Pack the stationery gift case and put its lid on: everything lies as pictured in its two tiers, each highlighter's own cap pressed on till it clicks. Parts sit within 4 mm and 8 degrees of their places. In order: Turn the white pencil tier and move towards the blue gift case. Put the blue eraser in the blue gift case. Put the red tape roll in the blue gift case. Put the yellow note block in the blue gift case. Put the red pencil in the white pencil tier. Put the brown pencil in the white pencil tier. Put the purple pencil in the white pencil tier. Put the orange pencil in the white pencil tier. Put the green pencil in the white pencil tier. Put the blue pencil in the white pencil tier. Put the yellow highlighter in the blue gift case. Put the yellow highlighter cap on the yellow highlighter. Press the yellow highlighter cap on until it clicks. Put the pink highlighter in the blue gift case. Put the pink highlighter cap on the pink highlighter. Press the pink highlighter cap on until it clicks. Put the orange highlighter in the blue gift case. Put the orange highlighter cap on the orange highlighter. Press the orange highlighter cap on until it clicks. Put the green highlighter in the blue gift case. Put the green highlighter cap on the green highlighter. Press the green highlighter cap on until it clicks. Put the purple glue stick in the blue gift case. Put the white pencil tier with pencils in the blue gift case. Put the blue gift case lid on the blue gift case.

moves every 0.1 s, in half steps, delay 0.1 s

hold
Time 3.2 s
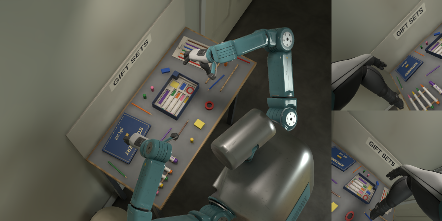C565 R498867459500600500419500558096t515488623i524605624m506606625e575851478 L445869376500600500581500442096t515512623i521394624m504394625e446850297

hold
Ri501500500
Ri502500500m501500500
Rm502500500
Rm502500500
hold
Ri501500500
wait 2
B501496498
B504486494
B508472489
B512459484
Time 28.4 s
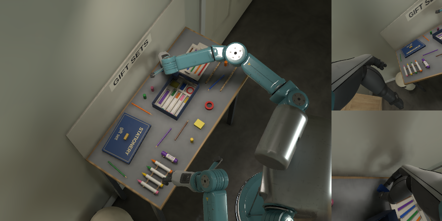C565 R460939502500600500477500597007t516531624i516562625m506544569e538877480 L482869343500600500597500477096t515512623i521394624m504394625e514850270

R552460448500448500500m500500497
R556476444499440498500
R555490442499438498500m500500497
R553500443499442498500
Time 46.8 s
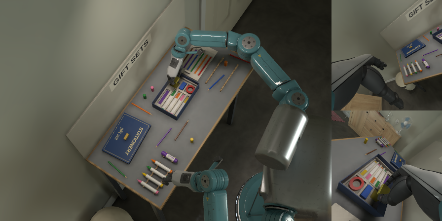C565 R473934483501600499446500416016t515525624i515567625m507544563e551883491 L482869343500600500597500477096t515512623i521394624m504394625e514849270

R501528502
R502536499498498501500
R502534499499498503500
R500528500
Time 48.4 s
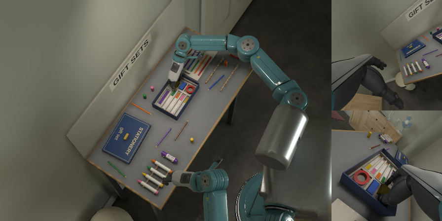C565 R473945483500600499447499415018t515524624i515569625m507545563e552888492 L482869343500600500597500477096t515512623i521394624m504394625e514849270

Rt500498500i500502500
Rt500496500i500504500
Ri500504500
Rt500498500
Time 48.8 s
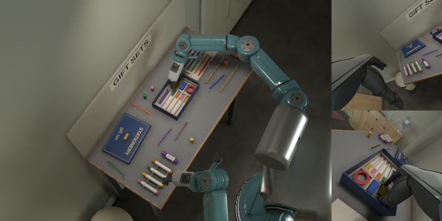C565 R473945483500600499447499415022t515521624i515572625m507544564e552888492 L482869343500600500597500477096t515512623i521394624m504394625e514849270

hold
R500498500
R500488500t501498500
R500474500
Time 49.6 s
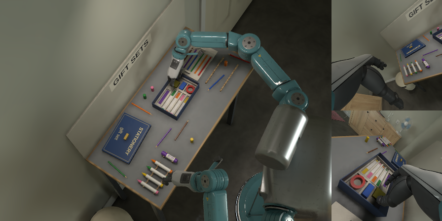C565 R473935483499600499447499415024t516520624i515574625m507544569e552883492 L482869343500600500597500477096t515512623i521394624m504394625e514849270

R500480500m500500505
hold
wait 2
Rt499499500i500501500
Rt499492501i500509501
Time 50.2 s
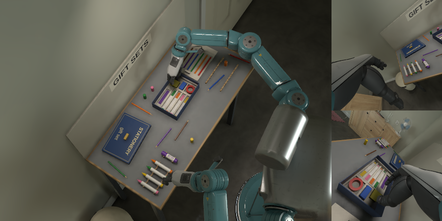C565 R473932483500600499447499415024t516520624i515574625m507544574e552882492 L482869343500600500597500477096t515512623i521394624m504394625e514849270

Rt499481501i500521501
Rt500473499i500526499
Rt501475498i501522497
hold
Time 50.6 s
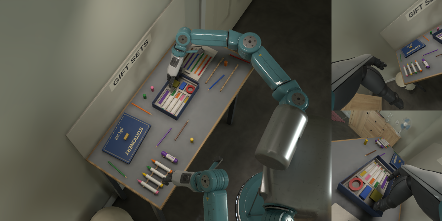C565 R473932483500600499447499415057t515499625i515597626m507544574e552882492 L482869343500600500597500477096t515512623i521394624m504394625e514849270

Rt500493498
hold
hold
hold
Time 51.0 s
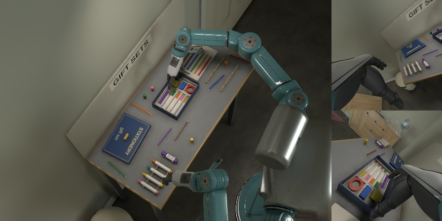C565 R473932483500600499447499415071t515488623i516605624m507544574e552882492 L482869343500600500597500477096t515512623i521394624m504394625e514849270

hold
R513494506t500510502i500490502
R529488514t500515502i500485501
R550490524t500516498i499484496
R569498531499498498500t500513493i500487491
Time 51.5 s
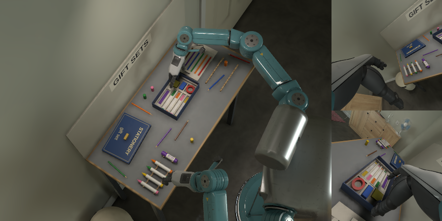C565 R477931485499600499447499415055t515498624i516593625m507544574e558881495 L482869343500600500597500477096t515512623i521394624m504394625e514849270

R587506541t500512486i500488483
R601508548500496500500t501510485i501489487
R611512551t501511489i501490492e598512528
R612516553500496500500t501513494i501490498e597512520
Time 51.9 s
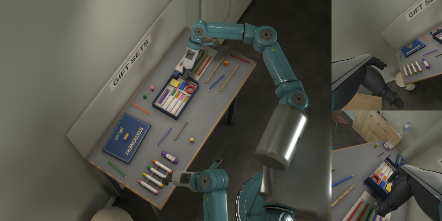C565 R493932493500600499448499414033t516513612i516578610m507544574e572883501 L482869343500600500597500477096t515512623i521394624m504394625e514849270

R612520553i502490500e593516513
R614522552501498497500t501510499i501494500
R614524552501496497500i501495500
R612526553t501505500i500496500
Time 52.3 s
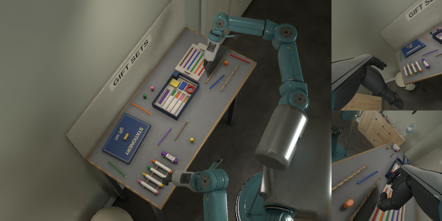C565 R517935504499600500450499414015t517525607i518567608m507544574e593887504 L482870343500600500597500477096t515512623i521394624m504394625e514849270

R606530552t500498500i500499499
R599532547499498498500t499497499i500496498
R580532538t500498500i500499500
R558528526502498499500
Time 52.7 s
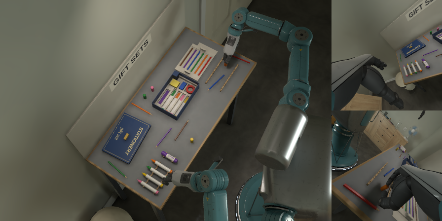C565 R540942515500600499452499413011t517527606i518564607m507544574e608891502 L482869343500600500597500477096t515512623i521394624m504394625e514849270

R533522517502498499500t500503499i500498499m500500499
R514514507t500502500i500501500m500500501
Ri500499500
Rt500503499i500497499m500500499
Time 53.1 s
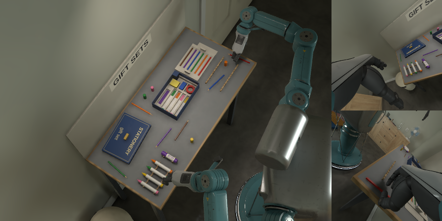C565 R548946518500600499453500412009t517529606i518562607m507544573e612892501 L482869343500600500597500477096t515512623i521394624m504394625e514849270

Rt500501500i500499500m499500500
Rt500501500i500501500
Rm500500501
hold
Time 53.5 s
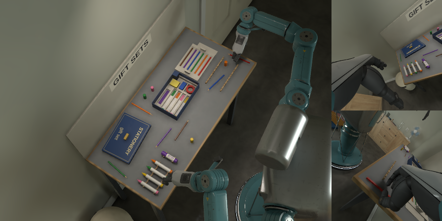C565 R548946518500600500453500412007t517531606i518561607m506544574e612892501 L482869343500600500597500477096t515512623i521394624m504394625e514849270

hold
R500512500
R498522501
R500524500
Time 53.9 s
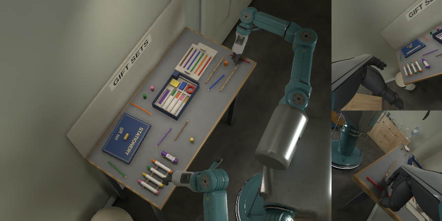C565 R548948518500600500453500412007t517531606i518563607m507544574e612892501 L482869343500600500597500477096t515512623i521394624m504394625e514849270

R500520500
R499514498
R499510498
hold
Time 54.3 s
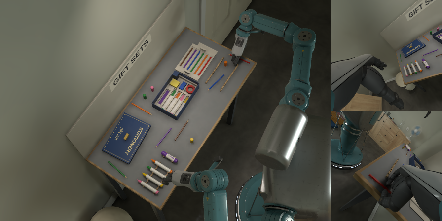C565 R548952518500600500453500412007t517531606i518563607m507544574e612892501 L482869343500600500597500477096t515512623i521394624m504394625e514849270

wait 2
Rt500505501i500496501
hold
Rt500504500i500496500
Ri501495500
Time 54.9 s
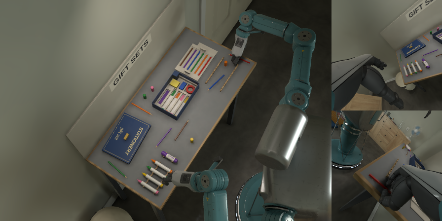C565 R548952518500600500453500412002t517535607i518560608m507544574e612892501 L482869343500600500597500477096t515512623i521394624m504394625e514849270

Rt500501500i500495500
Rt500501500
R501502502t500502500i500495500
Rt501503500i501495500
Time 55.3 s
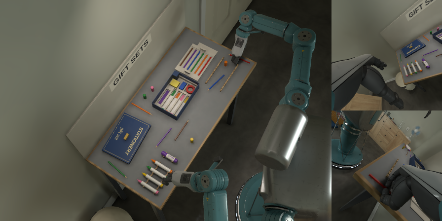C565 R548952518500600500453500412000t517536607i519556608m507544574e612892501 L482869343500600500597500477096t515512623i521394624m504394625e514849270

hold
Rt500500499i500499499
Rt500502497i500497497m500500497
hold
R501498502t501504498i501496498m500500497
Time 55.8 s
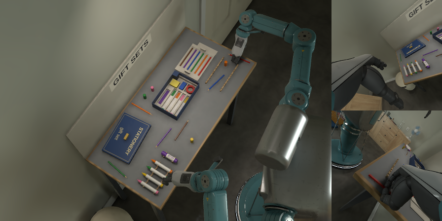C565 R548952518500600500453500412000t517537606i519554608m507544574e612892501 L482869343500600500597500477096t515512623i521394624m504394625e514849270

R500490500m500500497
R498482501m500500497
R500478500t500503499m500500497
R497470499500504500500
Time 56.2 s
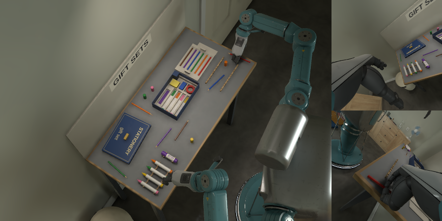C565 R548950518500600500453500412000t518537606i519554608m507544569e612892501 L482869343500600500597500477096t515512623i521394624m504394625e514849270

R489460498500512500500m500500497
R477458494500526500500
R463468491500542500500e516508494
R452482489500556500500m500501498e517510493
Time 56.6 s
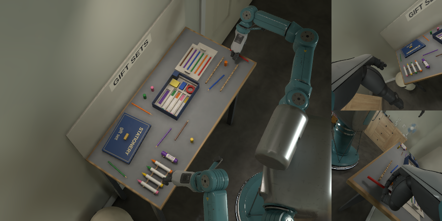C565 R545942518500600500441500419000t518537606i519553608m507544566e614892500 L482869343500600500597500477096t515512623i521394624m504394625e514849270

R445492489500564500500e518506495
R442496488501566502500e517502496
R442502485501568502500e512500497
R442508485498568501500e507498500
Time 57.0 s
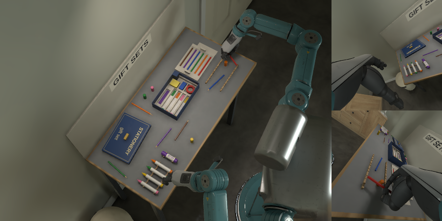C565 R533940515501600500411501454000t518537606i519553608m507545564e617893499 L482869343500600500597500477096t515512623i521394624m504394625e514849270

R443512487498566501500e498496504
R443514487501566502500e486494504
R441516487501568502500e474494508
R441516487501566502500
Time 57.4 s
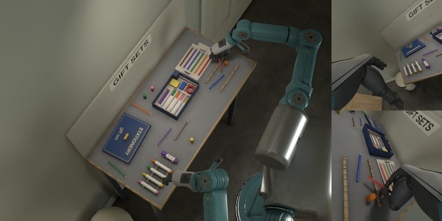C565 R521942513501600500400501501000t518537606i519553608m507545564e614892500 L482869343500600500597500477096t515512623i521394624m504394625e514849270

R445516486498564501500
R452514489498558501500
R461512492501546502500
R473508496501532502500
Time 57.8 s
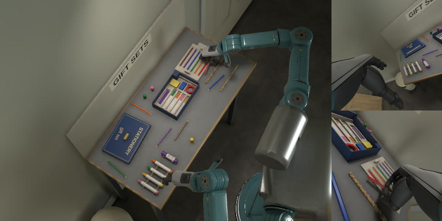C565 R511945510500600500408501539000t518537606i519553608m507545564e606890502 L482869343500600500597500477096t515512623i521394624m504394625e514849270

R486506497500518500500
R494504499500510500500
hold
hold
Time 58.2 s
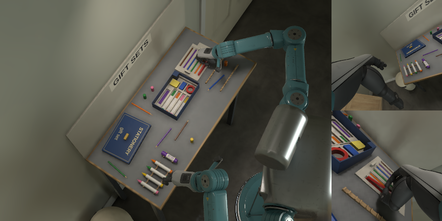C565 R507947509500600500416500554000t518537606i519553608m507545564e601890503 L482869343500600500597500477096t515512623i521394624m504394625e514849270

hold
R500504500492500506500
R503508501483500511500
R504512502480502513500
